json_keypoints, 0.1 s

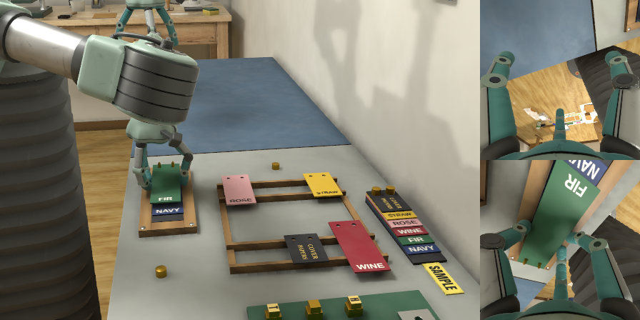R 346 -160 856, -4 2 -100, -98 20 4, 46, tips 0 -57 147, 15 11 148, -13 11 148. L 403 176 1051, 0 0 -100, 0 -100 0, 142, tips 0 82 147, 71 -41 147, -71 -41 147. Base. Camera 228 -1071 1295, 28 87 -40, 95 -31 -1
{"right": {"points": [350.1, -162.7, 976.1, 377.8, -166.6, 854.8, 313.5, -153.4, 857.5], "thumb": [0.0, -57.2, 146.7], "index": [14.6, 10.7, 147.7], "middle": [-13.1, 11.1, 147.6]}, "left": {"points": [403.3, 175.8, 1171.3, 403.2, 94.8, 1051.2, 403.1, 256.9, 1051.4], "thumb": [0.0, 82.0, 146.6], "index": [71.1, -41.1, 146.5], "middle": [-71.1, -41.0, 146.5]}, "base": [0.0, 0.0, 0.000]}

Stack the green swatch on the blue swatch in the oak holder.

{"right": {"points": [349.4, -162.1, 969.9, 369.4, -164.9, 848.9, 320.2, -153.9, 851.1], "thumb": [0.0, -50.5, 146.9], "index": [13.2, 7.6, 146.4], "middle": [-11.7, 7.5, 146.6]}, "left": {"points": [403.3, 175.6, 1171.4, 403.1, 94.8, 1051.2, 403.0, 256.9, 1051.5]}, "base": [0.1, -0.1, 0.000]}
